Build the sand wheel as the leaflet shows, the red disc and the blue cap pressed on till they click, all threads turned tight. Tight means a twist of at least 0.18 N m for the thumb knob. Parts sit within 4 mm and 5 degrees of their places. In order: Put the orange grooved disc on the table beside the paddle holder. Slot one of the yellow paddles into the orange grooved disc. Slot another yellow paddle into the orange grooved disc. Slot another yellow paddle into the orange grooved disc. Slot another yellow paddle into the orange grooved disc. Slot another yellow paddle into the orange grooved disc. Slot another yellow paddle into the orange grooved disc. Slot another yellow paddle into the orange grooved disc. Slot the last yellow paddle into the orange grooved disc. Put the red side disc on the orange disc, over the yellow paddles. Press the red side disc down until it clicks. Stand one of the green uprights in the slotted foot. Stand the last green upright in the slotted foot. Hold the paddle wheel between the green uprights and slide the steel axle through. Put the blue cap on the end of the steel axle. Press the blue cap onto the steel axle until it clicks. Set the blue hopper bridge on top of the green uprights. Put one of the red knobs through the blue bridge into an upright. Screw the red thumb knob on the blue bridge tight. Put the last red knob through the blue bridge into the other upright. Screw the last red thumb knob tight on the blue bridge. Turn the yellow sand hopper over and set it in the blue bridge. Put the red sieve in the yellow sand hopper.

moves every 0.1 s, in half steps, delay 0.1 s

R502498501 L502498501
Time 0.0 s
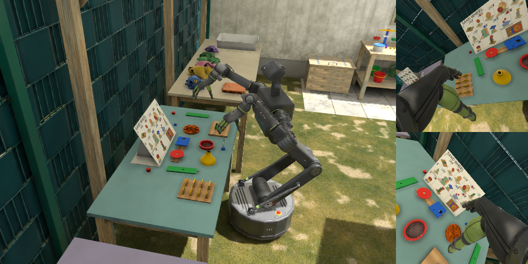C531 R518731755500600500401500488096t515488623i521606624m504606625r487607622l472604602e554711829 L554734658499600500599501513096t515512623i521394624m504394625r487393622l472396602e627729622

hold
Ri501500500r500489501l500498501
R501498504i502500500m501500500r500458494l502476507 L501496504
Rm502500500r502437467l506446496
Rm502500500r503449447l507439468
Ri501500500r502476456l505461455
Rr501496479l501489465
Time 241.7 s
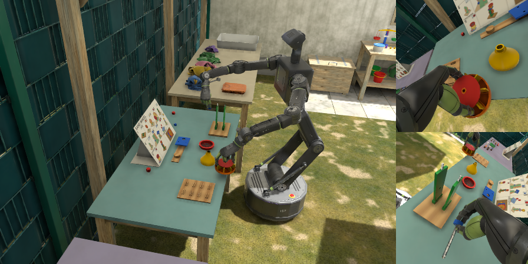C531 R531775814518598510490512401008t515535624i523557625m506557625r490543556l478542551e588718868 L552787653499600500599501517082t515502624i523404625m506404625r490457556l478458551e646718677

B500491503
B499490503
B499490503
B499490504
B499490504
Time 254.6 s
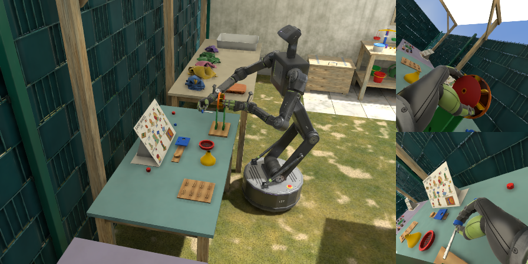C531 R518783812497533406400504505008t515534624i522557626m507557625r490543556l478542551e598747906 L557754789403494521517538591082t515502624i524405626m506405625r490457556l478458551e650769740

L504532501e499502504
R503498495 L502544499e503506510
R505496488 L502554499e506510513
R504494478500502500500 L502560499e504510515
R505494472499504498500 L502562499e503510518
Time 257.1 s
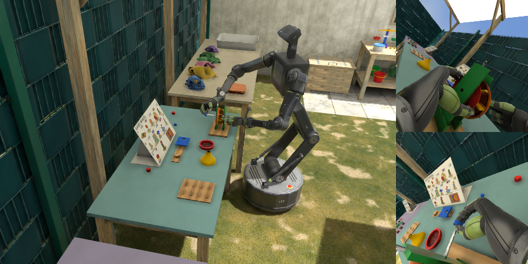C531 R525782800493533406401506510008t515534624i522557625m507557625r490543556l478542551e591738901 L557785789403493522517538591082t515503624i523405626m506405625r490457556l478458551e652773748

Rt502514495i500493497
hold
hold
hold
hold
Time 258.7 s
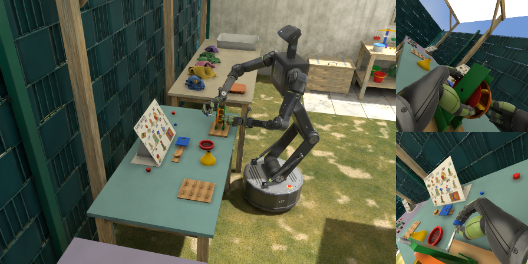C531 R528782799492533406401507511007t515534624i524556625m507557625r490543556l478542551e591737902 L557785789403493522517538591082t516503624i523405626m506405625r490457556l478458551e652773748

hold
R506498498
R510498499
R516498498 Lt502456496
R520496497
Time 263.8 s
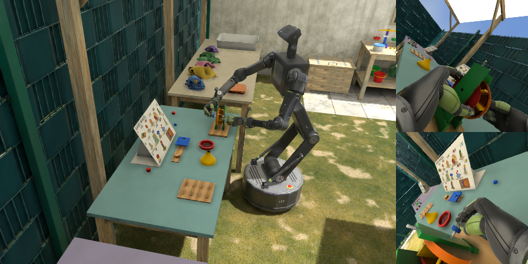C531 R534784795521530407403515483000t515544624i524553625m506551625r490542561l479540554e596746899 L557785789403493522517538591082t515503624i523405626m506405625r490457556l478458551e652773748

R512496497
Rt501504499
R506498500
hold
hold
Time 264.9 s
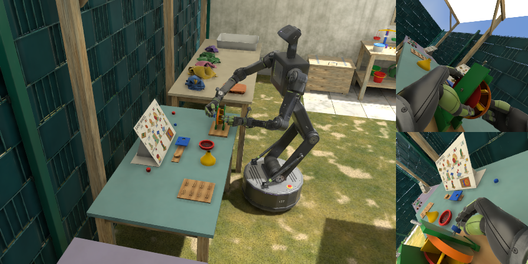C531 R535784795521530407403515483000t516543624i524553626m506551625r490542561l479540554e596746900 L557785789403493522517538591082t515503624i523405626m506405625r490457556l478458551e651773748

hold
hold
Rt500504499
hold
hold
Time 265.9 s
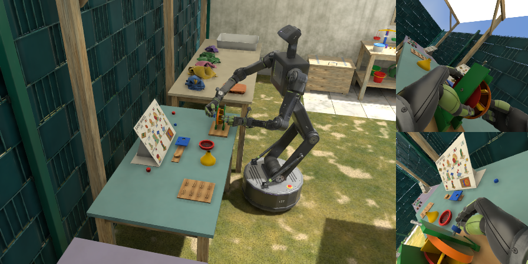C531 R535784795521530407403515483000t515544624i524553626m506551625r490542561l479540554e596746900 L557785789403493522517538591082t515503624i523405626m506405625r490457556l478458551e652773748

hold
hold
Lt504464499i499521501m499517499
Lt501486501i500508501m500506500
Lt500501500i500499500m500499500
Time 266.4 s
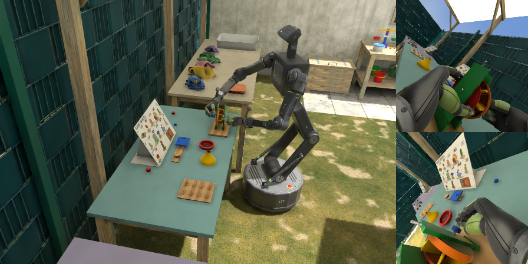C531 R535784795521530407403515483000t515544624i524553626m506551625r490542561l479540554e596746900 L557785789403493522517538591082t515503624i523405626m506405625r490457556l478458551e652773748

Lt499503500i500497500m500497500
Lt500504500i500495500m500495500
Lt500508499i500490499m500489500r500501502l500501501
Lt501506499m500491500r500502506l501502505
Li500496499r500502504l500502504
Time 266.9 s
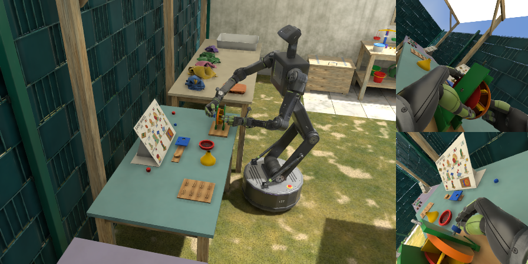C531 R535784795521530407403515483000t515544624i524553626m506551625r490542561l479540554e596746900 L557784789403493521517538591095t515509624i523398625m506399626r490457556l478458551e651773748

Lr500501507l501501506
Lt500499500r500501505
Lr500501505l501500504
Lr500500502
Lr500500501
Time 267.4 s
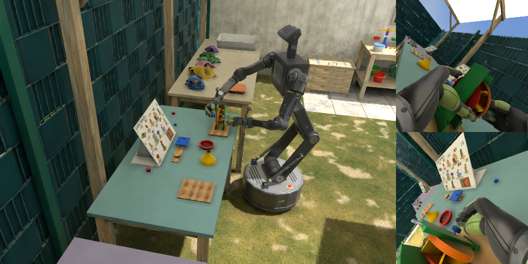C531 R535784795521530407403515483000t515544624i524553626m506551625r490542561l479540554e596746900 L557785789403493522517538591096t515513623i523395624m506393625r490460565l479460558e651773748

hold
hold
R504498501
R508496500
R510496499
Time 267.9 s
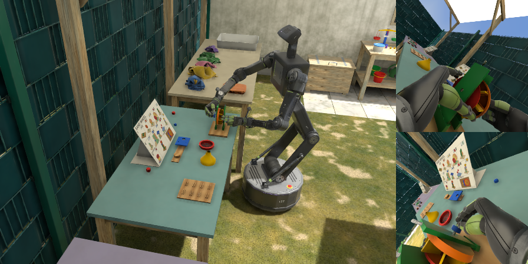C531 R536784795521530407403515483000t515544624i524553626m506551625r490542561l479540554e596746900 L557785789403493522517538591096t515512623i523395624m506393625r490460566l479460559e651773748

R512496499
R512498499 L510498497
R510498497 L520496497
L535492493
L549486489
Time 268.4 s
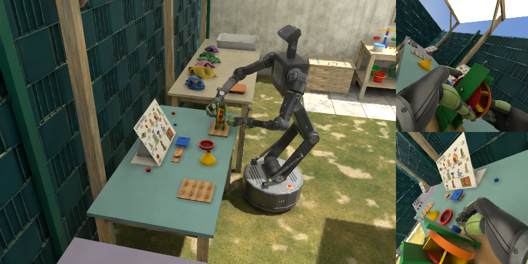C531 R538784794521530407403515483000t516544624i524553626m506551625r490542561l479540554e595745901 L559784788403493521517538591096t515512623i523395624m506393625r490460566l479460559e653773747

L555482487
L549482489
L529486494
hold
R502498501
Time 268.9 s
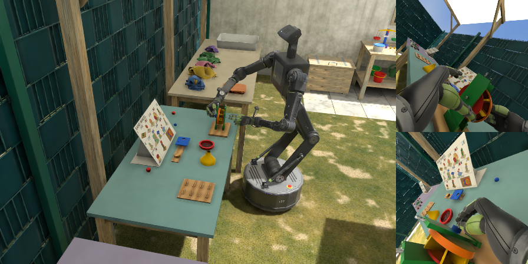C531 R538784794521530407403515483000t515544624i524553626m506551625r490542561l479540554e595745901 L570781786403493522518538591096t515512623i523395624m506393625r490460566l479460559e661772740

hold
L502498499
R497496503 L502494491495502497500e495490483
R492496508501498502500 L498488478485502492500
R485498514503496505500t500498500i500503500m500503500r500499501l500500501 L494478460476506486500
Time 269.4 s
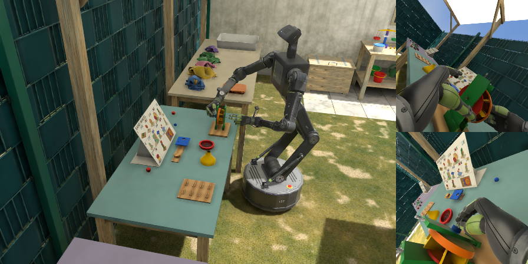C531 R537784795521530407403515483000t515544624i524553626m506551625r490542561l479540554e595745901 L570781785403494522518539590096t515512623i523395624m506393625r490460566l479460559e661772739

R483498521511492510500t500487500i501511500m500513500r499500502l500500502 L491472444466508480500
R487500528519486516500t500480500i500516500m500519500r499500503 L490468432458510476500
R494504533526480520500t499481500i500516500m500517500r500500503l500500502e482464511 L489464428456510475500
R502510532533476524500r500500502l500500502 L490464432456510475500
R505510534536474528500t500495500r500500502 L490468440459510478500
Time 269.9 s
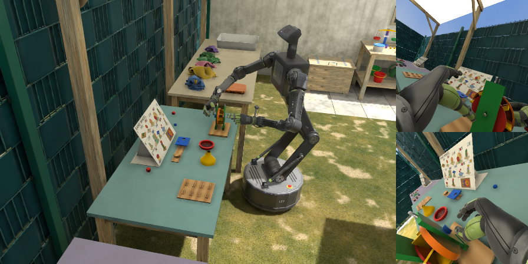C531 R534785801526545415404507474026t515527625i524567626m506568625r490541564l478540557e594742903 L568775769406521526534561572096t515512623i523395624m506393625r490460566l479460559e664757718

R507510535537474529500r500499501l500500502 L494476454469508484500
R509510535537472529500r500499501 L496482470480506489500
R509510533536472528500r500499501 L498490486490502494500
R509512533536474528500l501499501
R510512530536476528500
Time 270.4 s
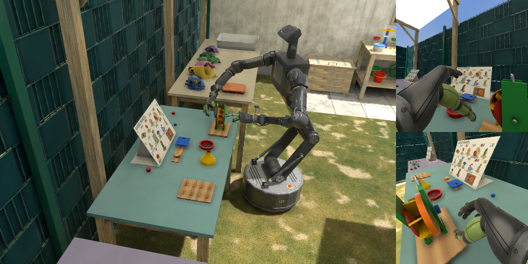C531 R536790811528578443413495451035t515522624i524572625m506572625r490540566l478540559e589729906 L566770758412541524547571552096t515512623i523395624m506393625r490460566l479460559e667742707

R509510527533476524500e486454493
R508506521524482519500e490466494
R508504514516488512500e492476494
R506502507508494506500 Le493496498
R502498501
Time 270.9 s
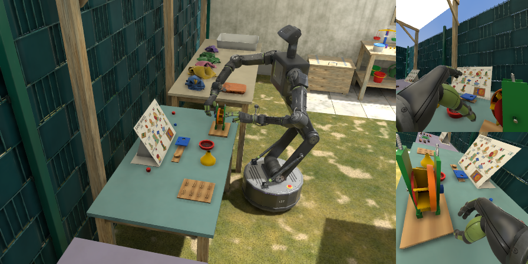C531 R537794818518594471425494435035t515522624i524572625m506572625r490540566l479539560e586718905 L566770758412541524547571552096t515512623i523395624m506393625r490460566l479460559e667742707

hold
hold
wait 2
L503496503
hold
hold
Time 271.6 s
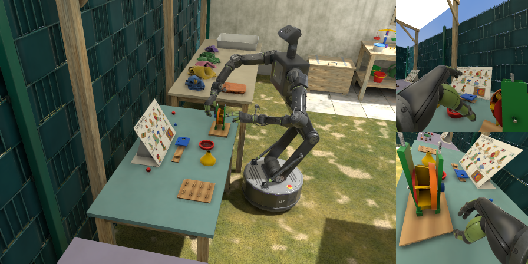C531 R537794818518594472425494434035t515522624i524572625m506572625r490540566l479539560e585718905 L566770758412541524547571552096t515512623i523395624m506393625r490460566l479460559e666742707

hold
B504505497
B512514491
B521525484
B528534478
B534540474
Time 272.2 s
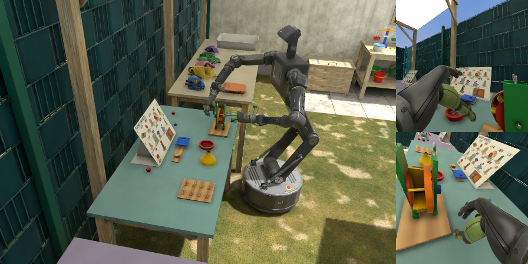C531 R534794817517594470423493436035t515522624i524572625m506572625r490540566l479539560e584718901 L561769757412541526548571551096t515512623i523395624m506393625r490460566l479460559e659742701

B539545471
L501498502 B540546470
B539545471
B536541473
B530536477
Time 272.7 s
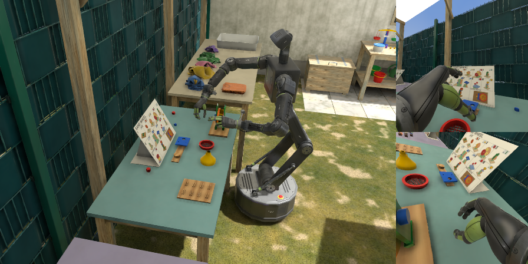C531 R514794805514594470417494444035t515522624i524572625m506572625r490540566l479539560e574718885 L535770742416541535554571546096t515512623i523395624m506393625r490460566l479460559e628742678

B523528482
B515518488
B507508494
B505506496
B512513492
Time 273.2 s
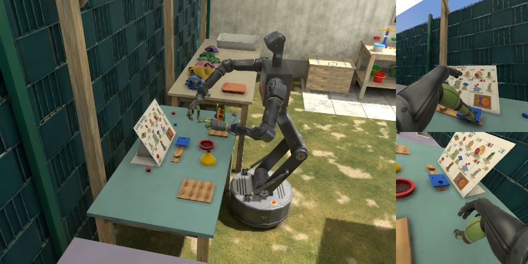C531 R504794800512594469414494450035t515522624i524572625m506572625r490540566l479539560e568718877 L520770736418541540556571542096t515512623i523395624m506393625r490460566l479460559e609742666

B522524484
B531533478
B537540474
B541544471
B542544470
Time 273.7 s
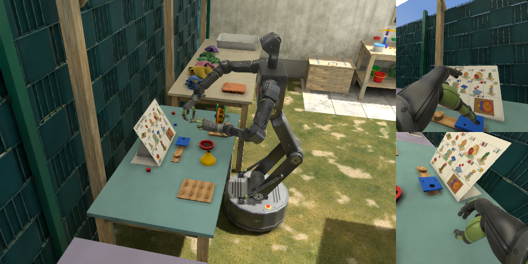C531 R492794796510594468411494455035t515522624i524572625m506572625r490540566l479539560e560718868 L504770731421541545559571539096t515512623i523395624m506393625r490460566l479460559e588741656

B540541472
B535537475
B529530479
B520522485
B511512492
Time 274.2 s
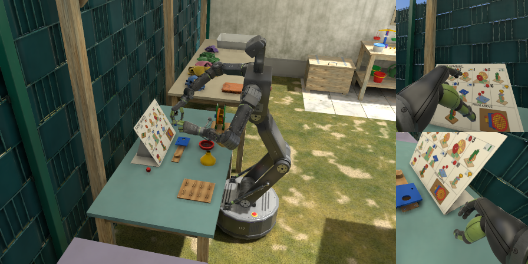C531 R471794792507594467407494464035t515522624i524572625m506572625r490540566l479539560e548718857 L477770726426541553563571533096t515512623i523395624m506393625r490460566l479460559e553742643

L507494504
hold
hold
hold
hold
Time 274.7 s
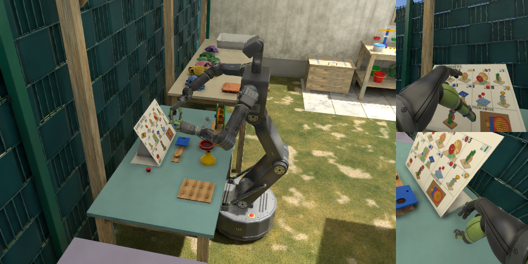C531 R470794793506594467406494466035t515522624i524572625m506572625r490540566l479539560e546718855 L475769726427541554563571531096t515512623i523395624m506393625r490460566l479460559e549742641

hold
hold
hold
hold
hold
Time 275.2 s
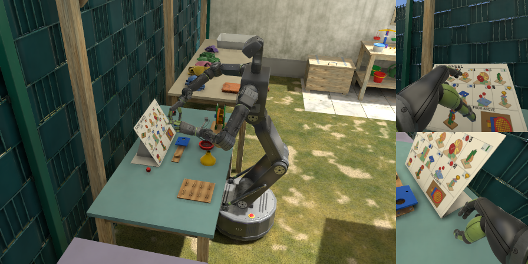C531 R469794792506594467406494466035t515522624i524572625m506572625r490540566l479539560e545718855 L474770726427541554563571532096t515512623i523395624m506393625r490460566l479460559e549742641

R501504510509494504500
R498510523520488505500
R495516536529480509500
R495520545537476513500
R496518540534480512500
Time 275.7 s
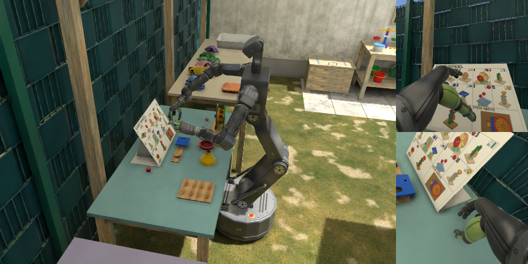C531 R468797797505598480410496457035t515522624i524572625m506572625r490540566l479539560e545717854 L474770726427541554563571532096t515512623i523395624m506393625r490460566l479460559e549742641

R498512530525486508500
R502506514514492505500
hold
R502498501
R502498501
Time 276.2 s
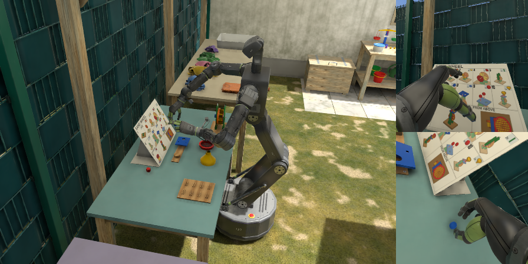C531 R467800804499600500416499446035t515522624i524572625m506572625r490540566l479539560e543716853 L474770726427541554563571532096t515512623i523395624m506393625r490460566l479460559e549742641

R502500501
R502508499
R502520499
R502532499
R502538501
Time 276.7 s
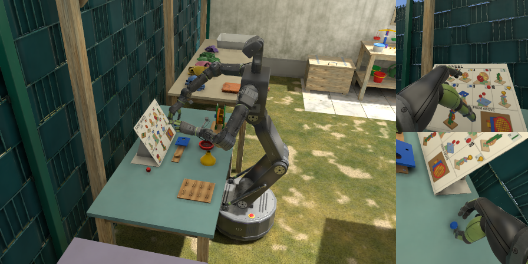C531 R467803804499600500416499446035t515522624i524572625m506572625r490540566l479539560e543718852 L474770726427541554563571532096t515512623i523395624m506393625r490460566l479460559e549742641

R502530499498500501500
R502518499e497516490
R502508501e496506493
hold
hold
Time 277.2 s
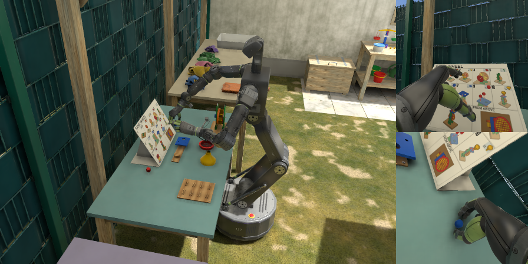C531 R466809804499600499416499446035t515521624i524572625m506572625r490540566l479539560e543722850 L474770726427541554563571532096t515512623i523395624m506393625r490460566l479460559e549742641

hold
Rt500505500i500494500m500495500
hold
Ri500494500m500495500
Rt500506500i500494500m500495500
Rt500506500i500494500m500495500
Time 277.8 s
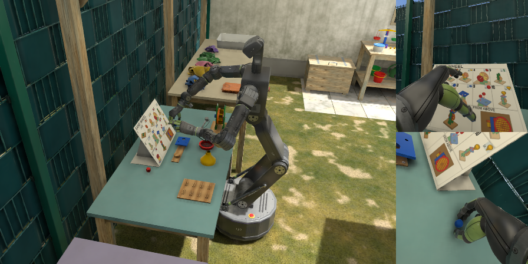C531 R466809804500600499416499447029t515523625i524566626m506567625r490540566l479539560e543722850 L474770726427541554563571532096t515512623i523395624m506393625r490460566l479460559e549742641

Rt500507500i500494500m500495500
Rt500508499i500494500m500495500
Rt500508499i500494500m500495500
Rt500509499i500494500m500495500
Rt500503499i499499499m500495500
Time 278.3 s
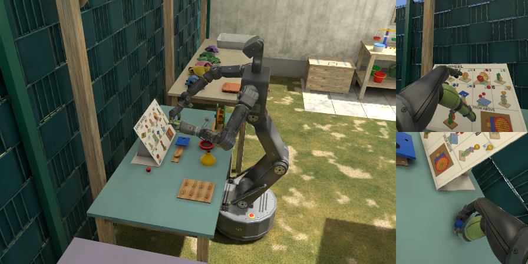C531 R466809804500600499415499447017t515527625i524558626m506559625r490540566l479539560e543722850 L474770726427541554563571532096t515512623i523395624m506393625r490460566l479460559e548742641

R504504501t500505499i499497499m500499500
Rt500510497i499495498m500498498r500500499l500500499
Rt501515497i499492498m500497498r500500497l500500497
Rm500496498l501500497
Rr500500497
